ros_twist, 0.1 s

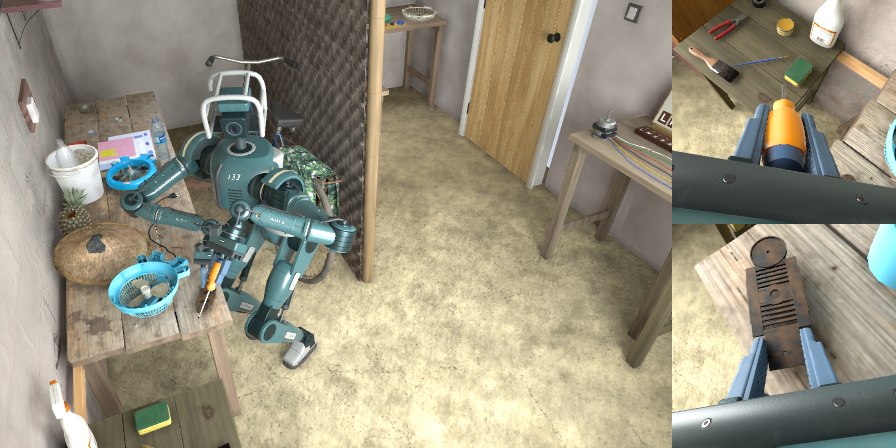R 314 77 25, 54 44 -72, 63 -78 0, 33. L 441 334 316, 71 12 -70, 5 -99 -12, 30. Base. Camera 1021 1305 1349, -59 -52 -62, -65 76 -1

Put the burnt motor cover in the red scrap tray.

right_twist: {linear: {x: 0.015, y: -0.002, z: 0.054}, angular: {x: 0.00, y: 0.00, z: 0.00}}
right_gripper: {position: 0.029}
left_twist: {linear: {x: 0.000, y: 0.000, z: 0.000}, angular: {x: 0.00, y: 0.00, z: 0.00}}
left_gripper: {position: 0.000}
cmd_vel: {linear: {x: 0.000, y: 0.000}, angular: {z: 0.00}}
